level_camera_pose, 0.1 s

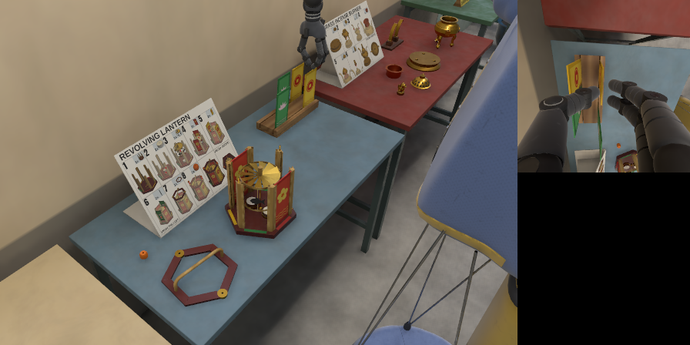R 219 843 1685, 6 100 -5, 77 -8 -64, 13, tips 0 -18 177, 15 17 178, -15 17 178. Base. Camera 1078, 0 65 76, 100 0 0
R555711671506600495577492436013t500500500i500500500m500500500 B500500500

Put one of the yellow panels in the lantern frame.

R555713671506600495577492437013
